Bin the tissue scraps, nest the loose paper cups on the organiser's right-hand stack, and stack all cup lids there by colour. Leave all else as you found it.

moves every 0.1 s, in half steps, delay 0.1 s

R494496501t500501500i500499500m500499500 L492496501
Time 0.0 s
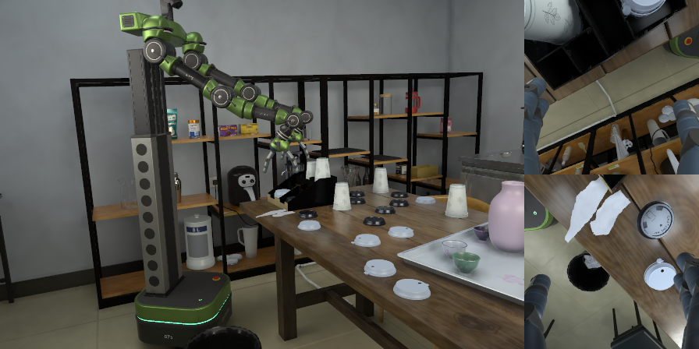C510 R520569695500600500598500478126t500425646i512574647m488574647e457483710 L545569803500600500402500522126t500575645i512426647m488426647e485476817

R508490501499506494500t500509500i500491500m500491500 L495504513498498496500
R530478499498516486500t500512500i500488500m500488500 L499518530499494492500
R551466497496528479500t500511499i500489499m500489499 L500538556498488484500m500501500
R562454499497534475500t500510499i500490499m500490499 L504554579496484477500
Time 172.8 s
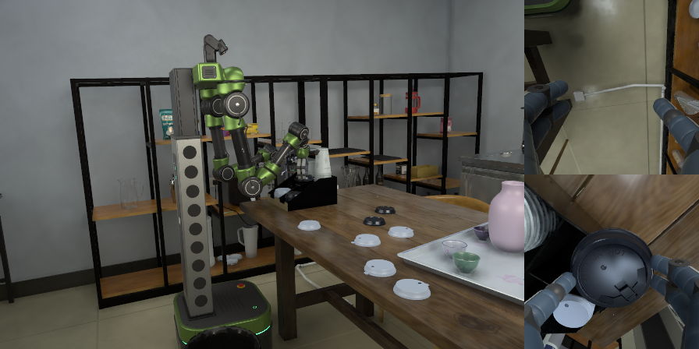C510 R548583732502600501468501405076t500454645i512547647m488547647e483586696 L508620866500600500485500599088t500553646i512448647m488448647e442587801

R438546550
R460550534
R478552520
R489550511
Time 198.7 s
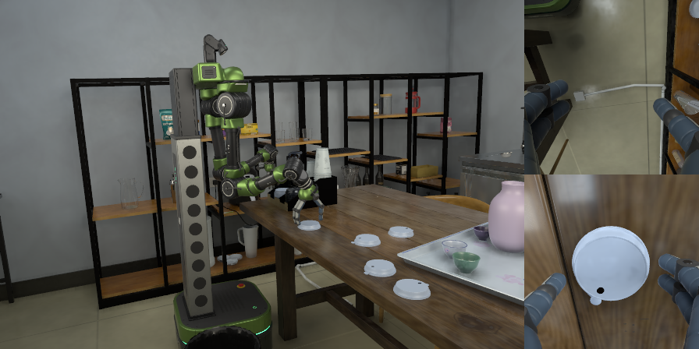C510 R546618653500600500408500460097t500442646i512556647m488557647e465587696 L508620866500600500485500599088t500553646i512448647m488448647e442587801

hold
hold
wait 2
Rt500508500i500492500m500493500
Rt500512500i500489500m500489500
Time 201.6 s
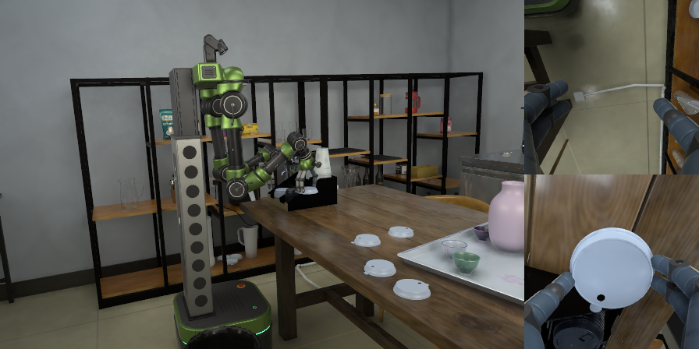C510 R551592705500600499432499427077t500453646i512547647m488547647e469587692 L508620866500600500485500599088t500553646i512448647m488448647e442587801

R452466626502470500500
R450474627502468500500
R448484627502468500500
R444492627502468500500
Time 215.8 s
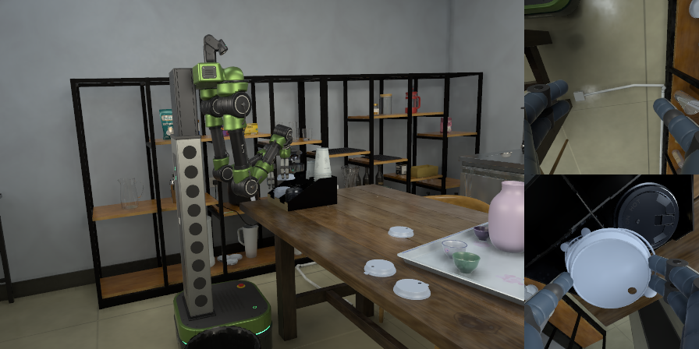C510 R528586759500600499485499401076t500451646i512544647m488545647e477587699 L508620866500600500485500599088t500553646i512448647m488448647e442587801

R484542533
R492548515502498500500
R495546506
R498542502
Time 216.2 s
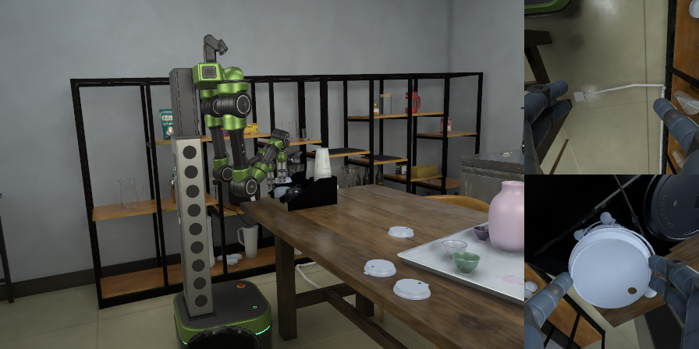C510 R525593767500600499488499401076t500451646i512544647m488545647e475587697 L508620866500600500485500599088t500553646i512448647m488448647e442587801

R498538500
R498534498
R500530498
R500526498
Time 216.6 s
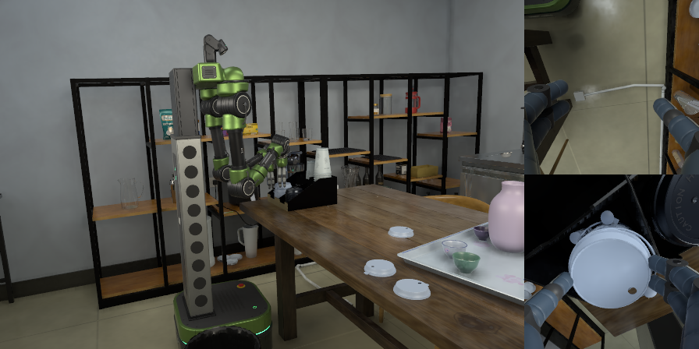C510 R525599767500600500489500401076t500451646i512544647m488545647e473587695 L508620866500600500485500599088t500553646i512448647m488448647e442587801

R500518500
R498510500
hold
hold
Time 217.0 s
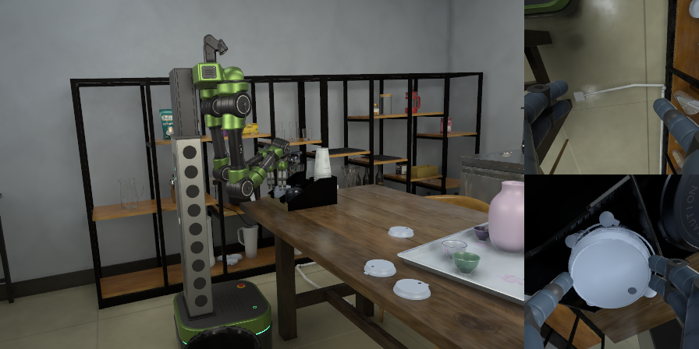C510 R525603767500600500489500401076t500451646i512544647m488545647e471587693 L508620866500600500485500599088t500553646i512448647m488448647e442587801

hold
hold
hold
R498500496
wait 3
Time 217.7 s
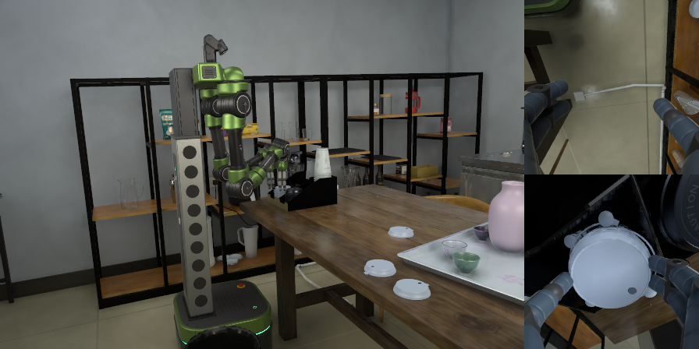C510 R525603767500600500489500401076t500451646i512544647m488545647e471587693 L508620866500600500485500599088t500553646i512448647m488448647e442587801

Rt500507500i500495500m500494500
Rt500502500i500498500m500498500
R498498498t500499500i500501500m500501500
R498494498t500498500i500502500m500502500
R498470498t500497500i500504500m500504500
R502444496500502500500t500496500i500505500m500505500
R514420479500506500500t500493500i500510500m500509500
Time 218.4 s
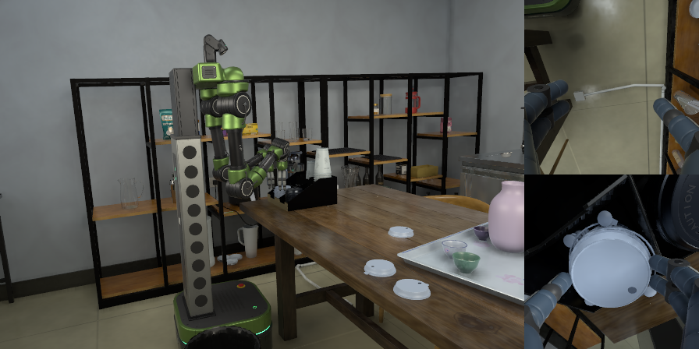C510 R525602767500600500489500401081t500449646i512547647m488547647e471587693 L508620866500600500485500599088t500553646i512448647m488448647e442587801

R531414457500512500500m500508500
R550430429500520500500
R564452406500526500500
R572470393500530500500
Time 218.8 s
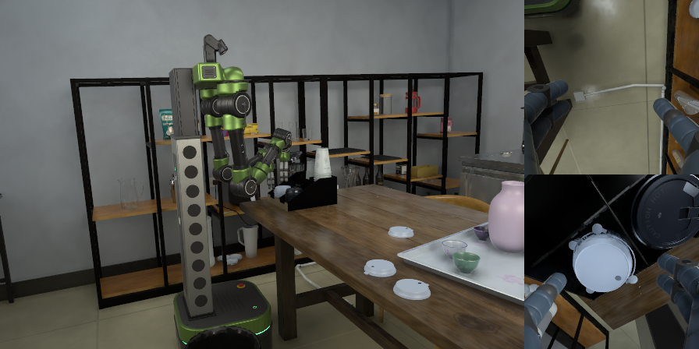C510 R529589761500600500483500402096t500442646i512556647m488556647e476587698 L508620866500600500485500599088t500553646i512448647m488448647e442587801

R577478386498532500500
R579482386498532500500
R579484386498532500500
R579486386498532500500
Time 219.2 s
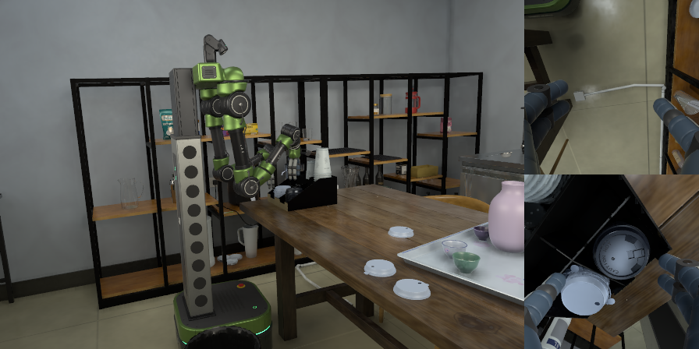C510 R542584743500600501465501406097t500442646i512556647m488557647e479587697 L508620866500600500485500599088t500553646i512448647m488448647e442587801

R581486386498532500500
R581492386498532500500
R581500386498532498500
R579510386498532498500
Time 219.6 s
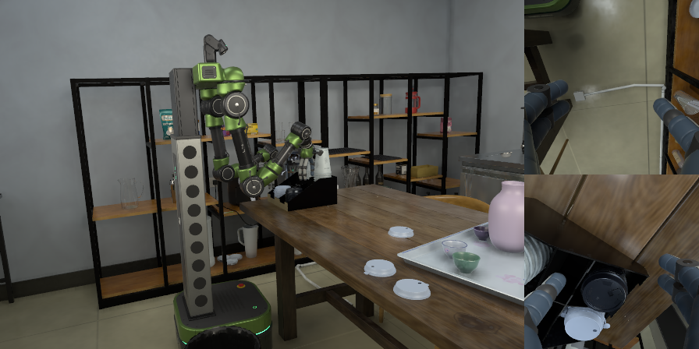C510 R558582721499600501446500416097t500442646i512556647m488557647e488585695 L508620866500600500485500599088t500553646i512448647m488448647e442587801

R579516386498530498500
R579520386498530500500
R578522388498532500500
R578522388498532500500
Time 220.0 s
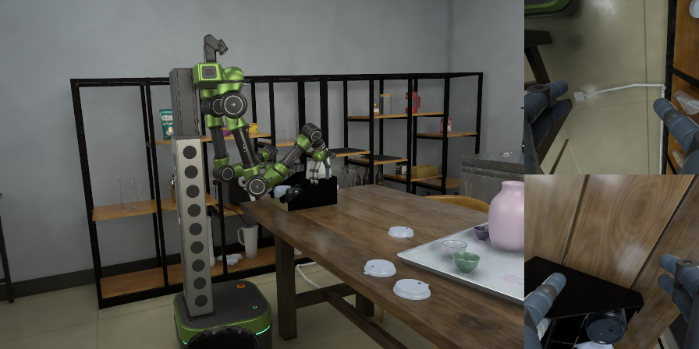C510 R571585702499600501432500427097t500442646i512556647m488557647e494584691 L508620866500600500485500599088t500553646i512448647m488448647e442587801

R578522388498532498500
R580522388498532498500
R581522386498532498500
R581522386498532498500
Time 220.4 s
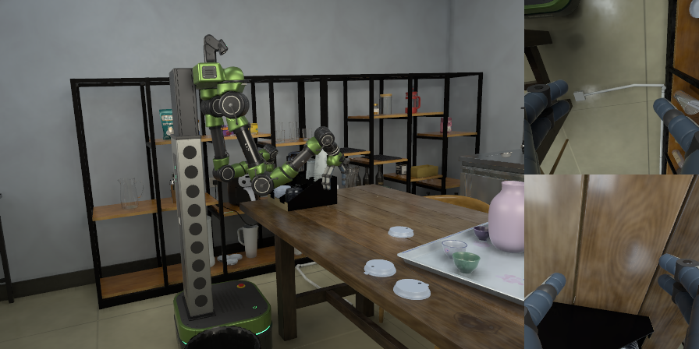C510 R583588686499600501421500439097t500442646i512556647m488557647e500582687 L508620866500600500485500599088t500553646i512448647m488448647e442587801

R578522388498532498500
R578522388498532498500
R578522388498532500500
R580522388498532500500
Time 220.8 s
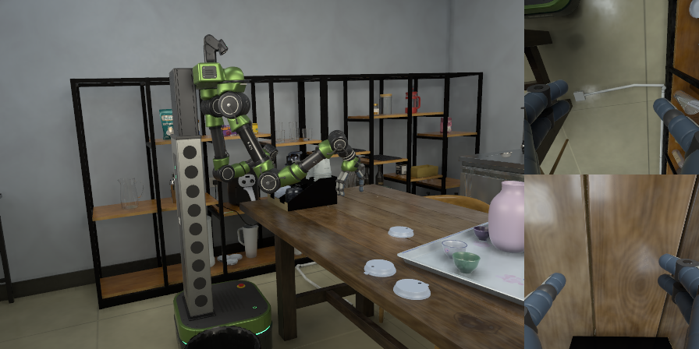C510 R597592667500600501411500455097t500442646i512556647m488557647e509578680 L508620866500600500485500599088t500553646i512448647m488448647e442587801

R580522388498532498500
R580522388498530498500
R578520388498532498500
R578520390498532498500
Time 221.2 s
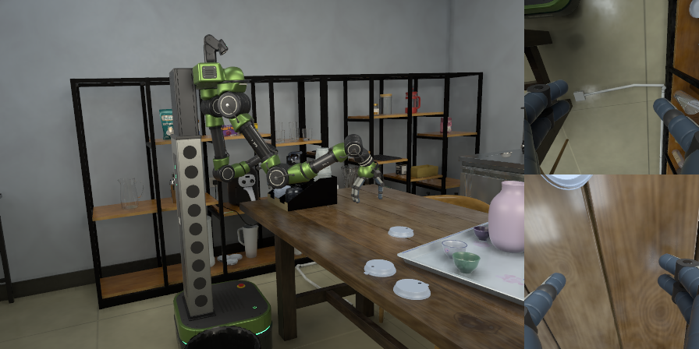C510 R610596647499600501404499472097t500442646i512556647m488557647e519571672 L508620866500600500485500599088t500553646i512448647m488448647e442587801

R578522392498532498500
R574524395498530498500
R569528405498526498500
R552536425498522498500
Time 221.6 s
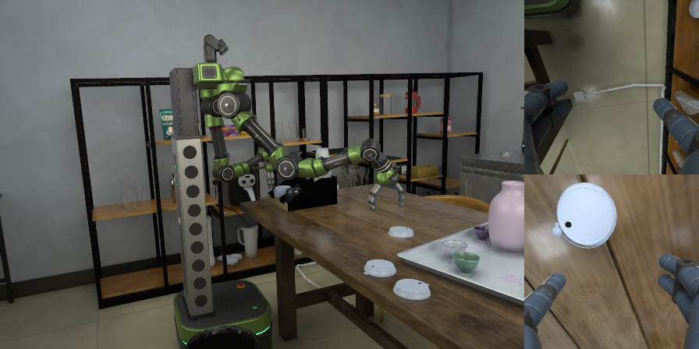C510 R625600626499600501400499492097t500442646i512556647m488557647e532556661 L508620866500600500485500599088t500553646i512448647m488448647e442587801

R538540448496516498500
R521532472
hold
hold
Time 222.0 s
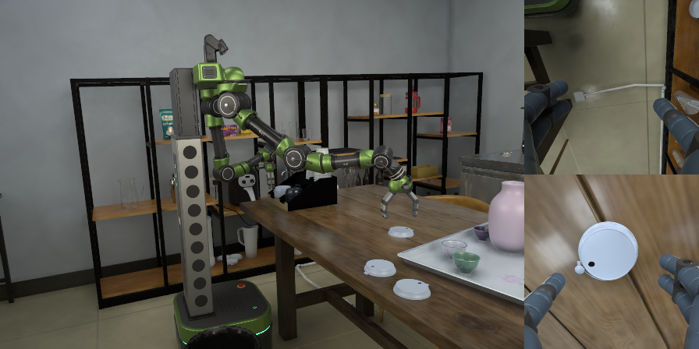C510 R631606618499600501400499500097t500442646i512556647m488557647e537550657 L508620865500600500485500599088t500553646i512448647m488448647e442587801

hold
R498498502
hold
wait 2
R498496504
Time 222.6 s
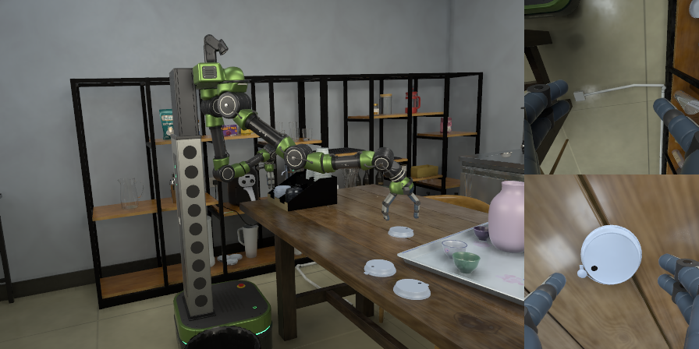C510 R632607617500600500400500501097t500442646i512556647m488557647e537549657 L508620865500600500485500599088t500553646i512448647m488448647e442587801

hold
hold
hold
R498528504t500499500i500501500m500501500
R498556504
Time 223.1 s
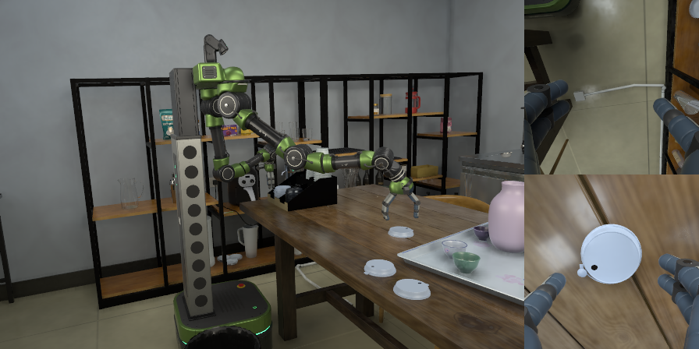C510 R632607618500600500400500501097t500442646i512556647m488557647e537550658 L508620866500600500485500599088t500553646i512448647m488448647e442587801

R497572506
R498564504
R498544502
R498522502
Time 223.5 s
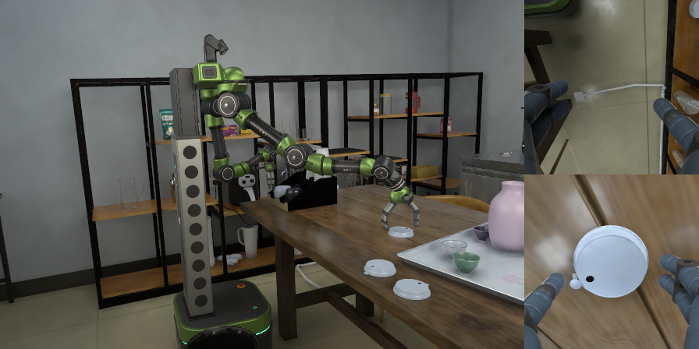C510 R632617618500600500400500501098t500441646i512557647m488557647e538548657 L508620865500600500485500599088t500553646i512448647m488448647e442587801

R498508502
hold
hold
hold
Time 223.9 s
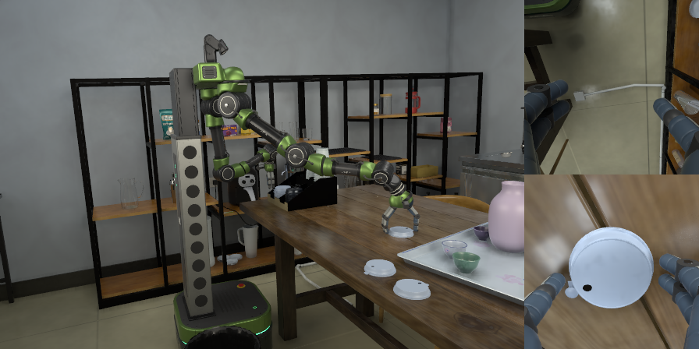C510 R632620618500600500400500501099t500441646i512557647m488557647e538548657 L508620866500600500485500599088t500553646i512448647m488448647e442587801

Rt500503500i500497500m500497500
Rt500511500i500489500m500489500
hold
R496498502500502500500t500511500i500489500m500489500
Rt500511500i500489500m500489500
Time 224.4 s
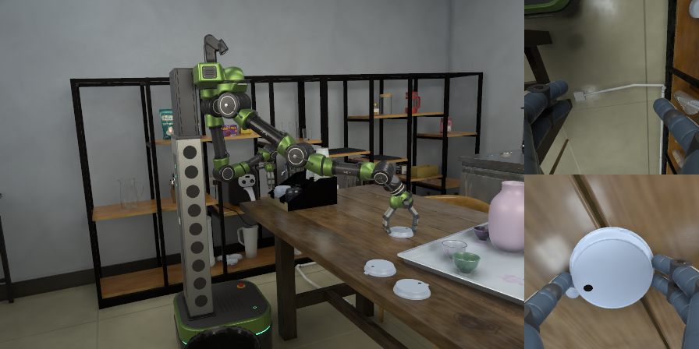C510 R632620618500600500400500501080t500450646i512548647m488548647e538548657 L508620865500600500485500599088t500553646i512448647m488448647e442587801

Rt500502500i500499500m500500499
R498498502t500505500i500497500m500498500
Rt500509500i500495500m500495500
hold
Rt500509500i500492500m500493500
R496482504m500492500
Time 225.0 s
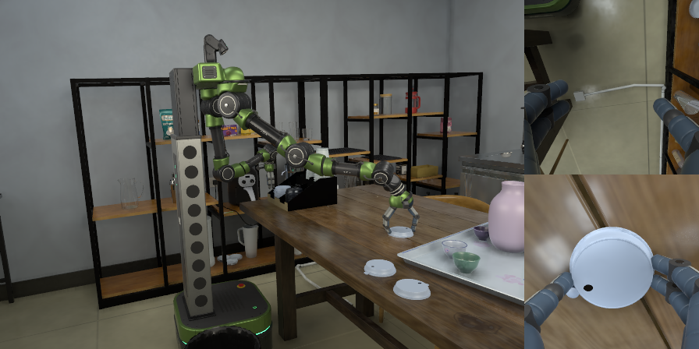C510 R632620618500600500400500502078t500452646i512547647m488547647e538548657 L508620866500600500485500599088t500553646i512448647m488448647e442587801

R493456505500498500500
R484432520500494500500
R465422545500488500500
R444428574500480500500
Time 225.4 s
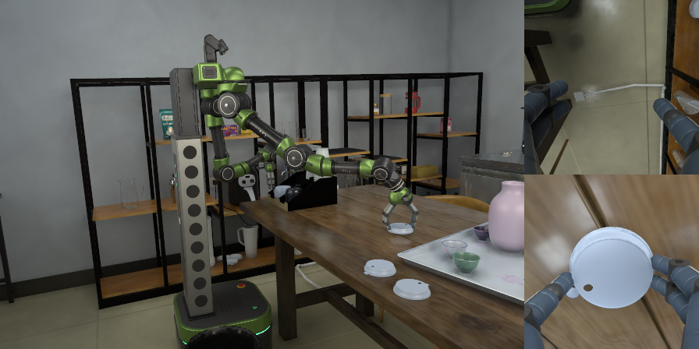C510 R631615619500600500400500500078t500452646i512547647m488547647e536551658 L508620865500600500485500599088t500553646i512448647m488448647e442587801

R429442595500474500500
R422456606500470500500
R418464612500468502500
R415466614502468502500
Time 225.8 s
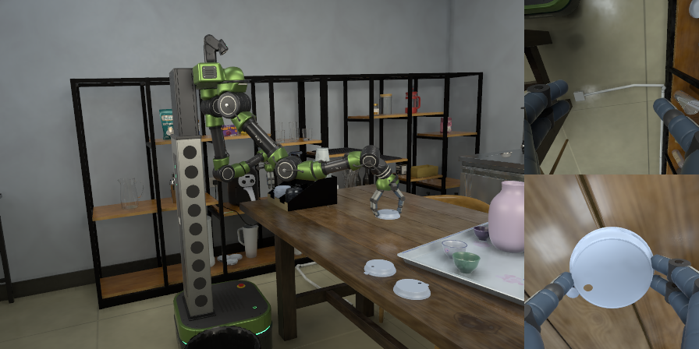C510 R620604635501600499401501485077t500452646i512547647m488547647e523568669 L508620866500600500485500599088t500553646i512448647m488448647e442587801

R415466614502468502500
R417466614502468502500
R418466612502468502500
R417466614502468502500
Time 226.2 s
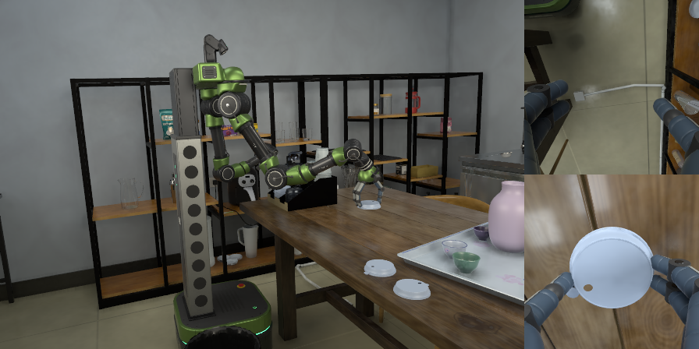C510 R608599652501600499405501469077t500452646i512547647m488547647e515574675 L508620866500600500485500599088t500553646i512448647m488448647e442587801

R417466614502468502500
R417466614502466502500
R418466612502466502500
R418466612502468502500
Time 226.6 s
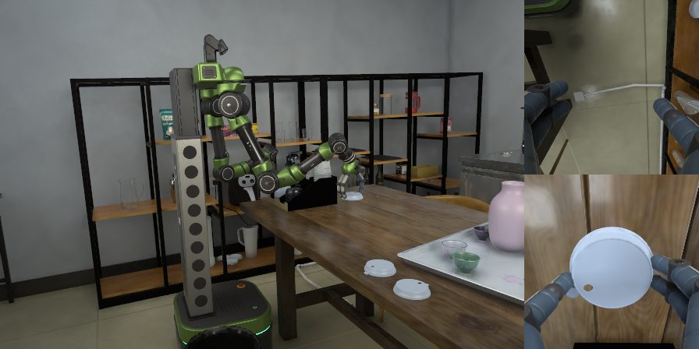C510 R594593671501600499412500452077t500452646i512547647m488547647e505580683 L508620866500600500485500599088t500553646i512448647m488448647e442587801

R418466612502468502500
R417466614502468502500
R417466614500468500500
R417466614500468500500
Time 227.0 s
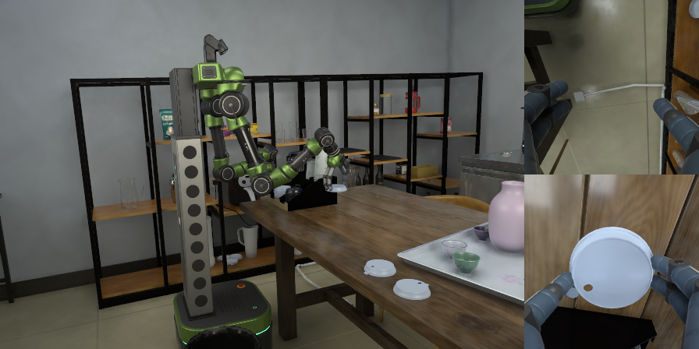C510 R580588690500600500423500437077t500452646i512547647m488547647e497583688 L508620866500600500485500599088t500553646i512448647m488448647e442587801

R418466612502468502500
R418468612502468502500
R418468612502466502500
R417470614502466500500
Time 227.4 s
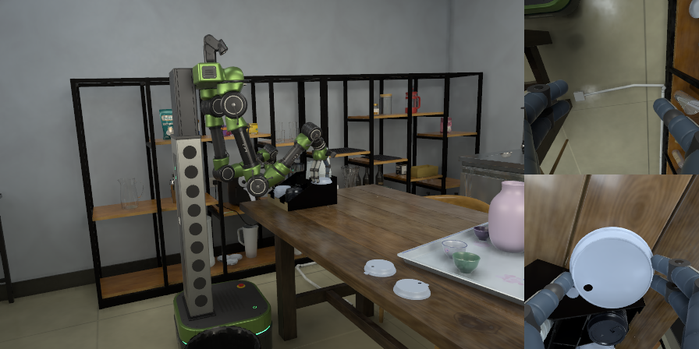C510 R567582709501600499436500423077t500452646i512547647m488547647e492585693 L508620866500600500485500599088t500553646i512448647m488448647e442587801

R419476614502468500500
R419486614502468500500
R417500614502468502500
R415510614502466502500
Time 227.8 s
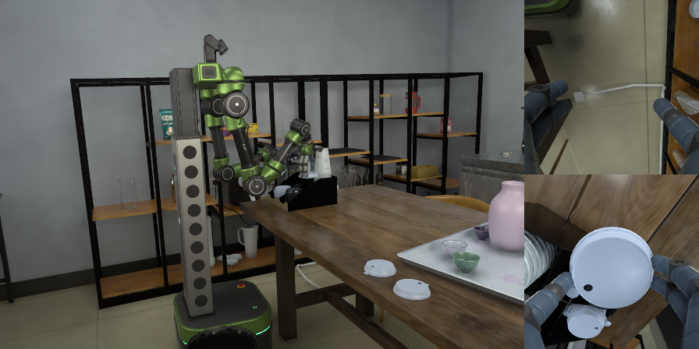C510 R553578728501600499451500413077t500452646i512547647m488547647e488585697 L508620866500600500485500599088t500553646i512448647m488448647e442587801

R415514614502466502500
R415516614502466502500
R416518612502468502500
R422520604502470500500
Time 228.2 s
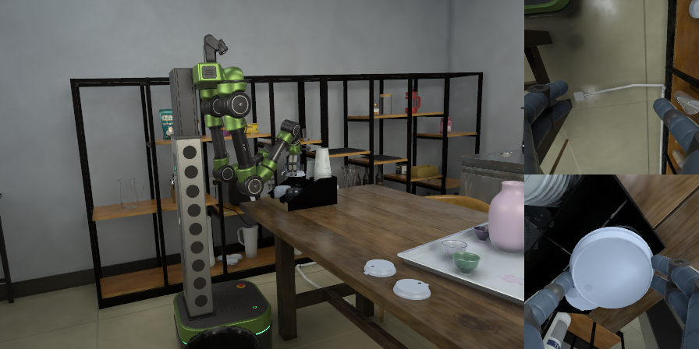C510 R539580747500600499469499405077t500452646i512547647m488547647e482586700 L508620866500600500485500599088t500553646i512448647m488448647e442587801

R432526593502474500500
R448534573502480500500
R462544550502486502500
R477548530
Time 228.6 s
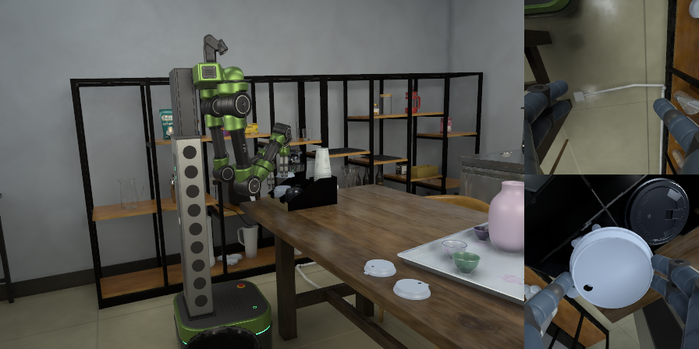C510 R528584764501600499484499401077t500452646i512547647m488547647e479586701 L508620866500600500485500599088t500553646i512448647m488448647e442587801

R486550515502496500500
R493548507
R498544502502498500500
R500540500
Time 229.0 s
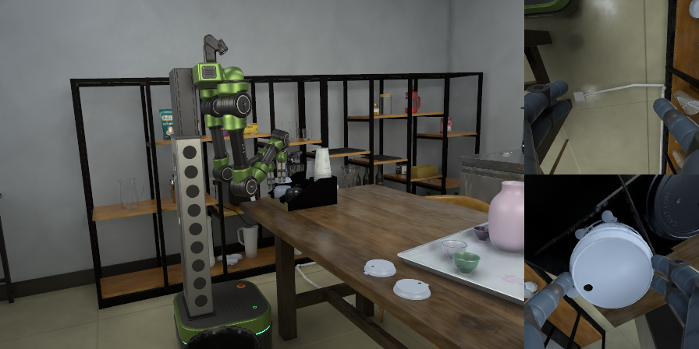C510 R525593768500600499488499401077t500452646i512547647m488547647e476587698 L508620866500600500485500599088t500553646i512448647m488448647e442587801

R500536498
R498530498
R498526498
R498518498
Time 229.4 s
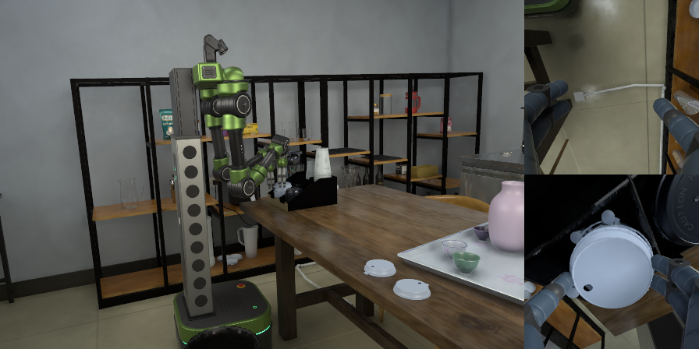C510 R525600768500600500489500401077t500452646i512547647m488547647e473587695 L508620866500600500485500599088t500553646i512448647m488448647e442587801

R498510500
hold
hold
hold
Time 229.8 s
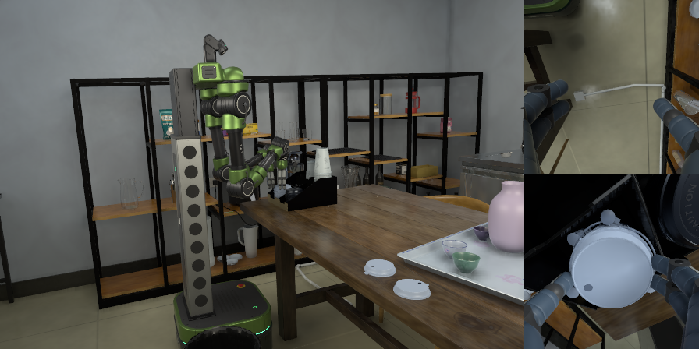C510 R525602768500600500488500401077t500452646i512547647m488547647e472587694 L508620866500600500485500599088t500553646i512448647m488448647e442587801

hold
hold
R498500496
hold
R500500496
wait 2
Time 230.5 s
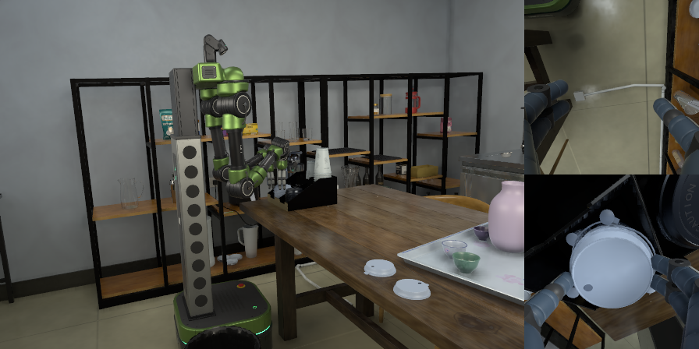C510 R525602768500600500489500401077t500452646i512547647m488547647e472587694 L508620866500600500485500599088t500553646i512448647m488448647e442587801

hold
Rt500507500i500494500m500495500
Rt500502500i500498500m500498500
Rt500499500i500501500m500501500
R498494498t500498500i500502500m500502500
R498472498t500497500i500504500m500504500
R496448502t500496500i500505500m500505500
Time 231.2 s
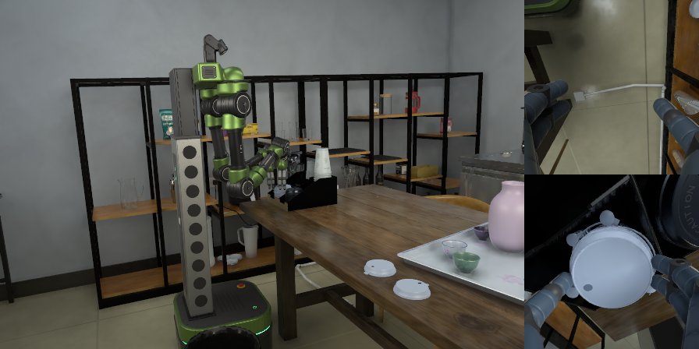C510 R525602767500600500489500401081t500450646i512548647m488548647e472587694 L508620866500600500485500599088t500553646i512448647m488448647e442587801

R480428518500492500500t500492500i500507500m500508500
R460426536500484500500
R439448560500474500500
R424476574500468500500
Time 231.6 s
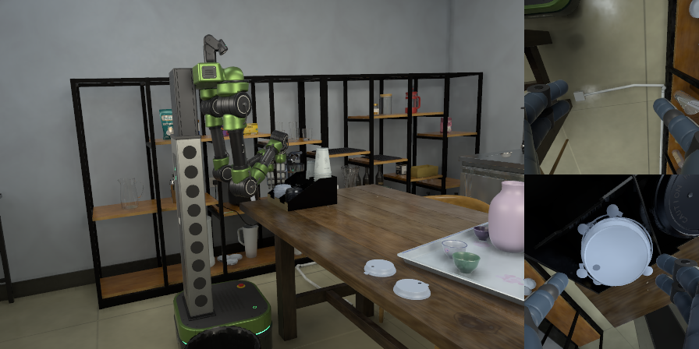C510 R521590771500600500494500400096t500443646i512555647m488556647e477586701 L508620866500600500485500599088t500553646i512448647m488448647e442587801

R421498576500468500500i500501500
R428508567500470500500
R453506543
R476504522502490502500
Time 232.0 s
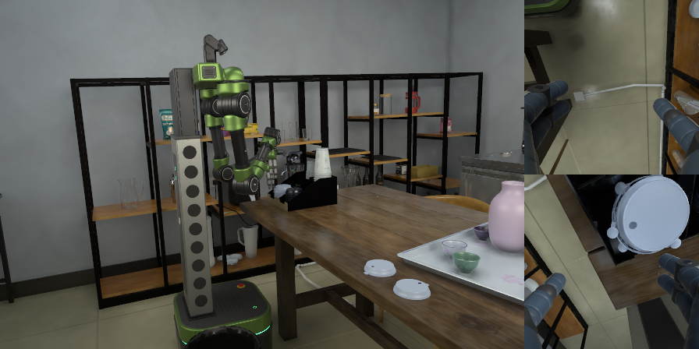C510 R510589783501600499510499401097t500442646i512556647m488557647e478586706 L508620866500600500485500599088t500553646i512448647m488448647e442587801

R491500505
hold
hold
hold
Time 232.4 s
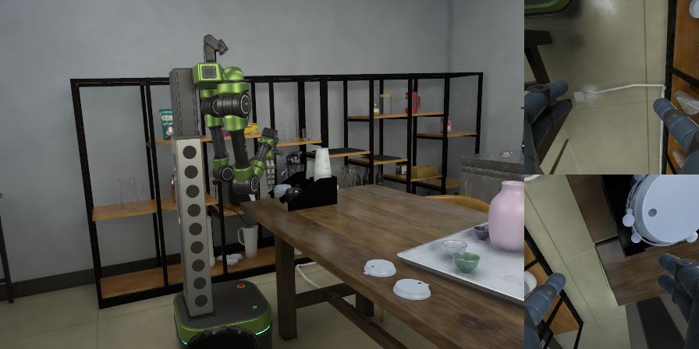C510 R507590785500600500515500401097t500442646i512556647m488557647e478586707 L508620866500600500485500599088t500553646i512448647m488448647e442587801

B495501498
B485503494
B475505490
B465507486
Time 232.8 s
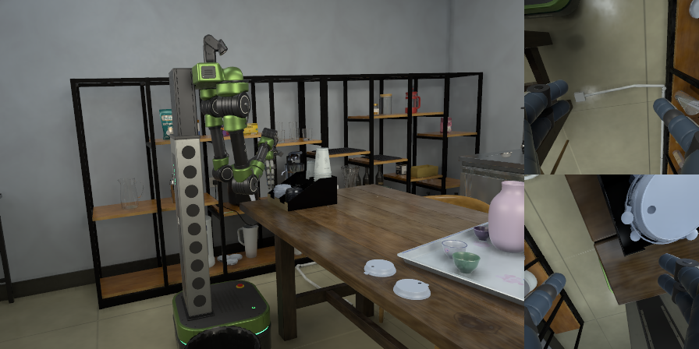C510 R506590785499600500514500401097t500442646i512556647m488557647e475586706 L507620865499600500486500599088t500553646i512448647m488448647e440587801

B456508483
B449510480
B444511477
B439512475
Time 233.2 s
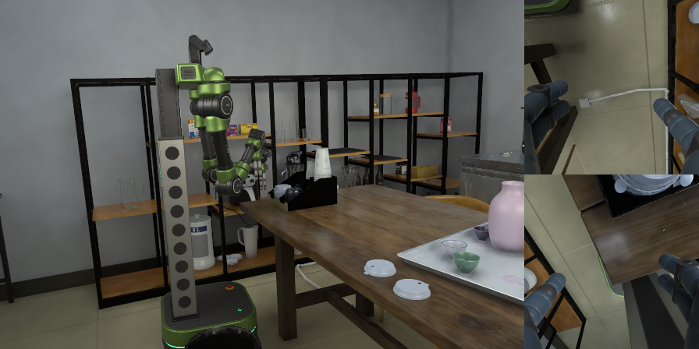C510 R488590778500600500509500400097t500442646i512556647m488557647e454586701 L494620859500600500491500600088t500553646i512448647m488448647e424587798

B436513474
B435514474
B436513474
B438512475
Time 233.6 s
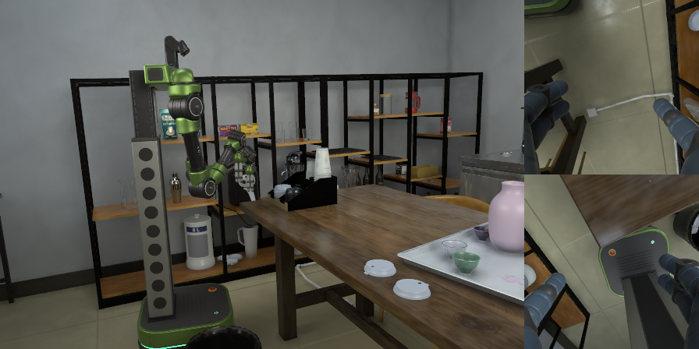C510 R463590771500600500501500400097t500442646i512556647m488557647e423586697 L475620850500600500499500600088t500553646i512448647m488448647e401587796

B442512477
B447511479
B454509481
B462507485
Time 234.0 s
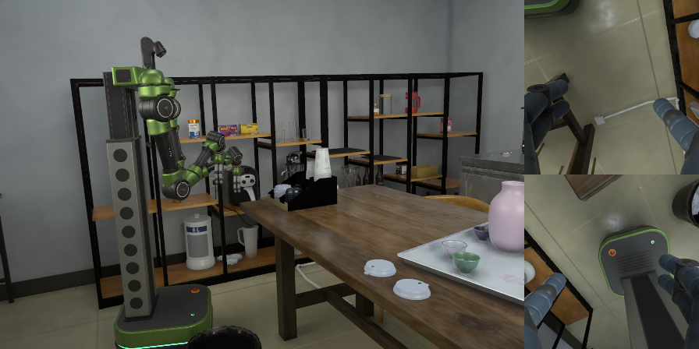C510 R437590766500600500493500400097t500442646i512556647m488557647e389586695 L455620844500600500507500600088t500553646i512448647m488448647e375587795

B471506489
B481504492
B492501496
B498497498
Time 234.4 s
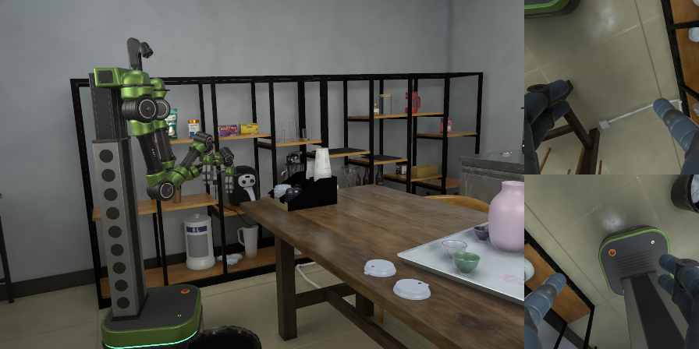C510 R426590764500600500490500401097t500442646i512556647m488557647e378586695 L447620842500600500510500599088t500553646i512448647m488448647e367587796

B499491497
B497484494
B495476490
B493469487
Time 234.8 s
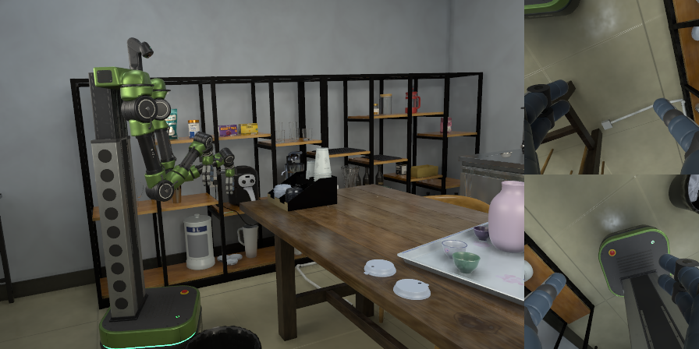C510 R427590758500600500488500401097t500442646i512556647m488557647e377586688 L449620836500600500511500599088t500553646i512448647m488448647e367587789

B492462485
B490457483
B489451480
B488446478
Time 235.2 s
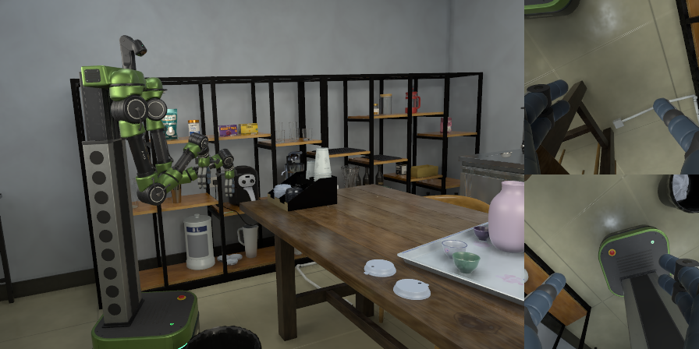C510 R425590740500600500484500401097t500442646i512556647m488557647e373586673 L450620816500600500516500599088t500553646i512448647m488448647e367587774

B487442476
B486439474
B486435473
B485433473
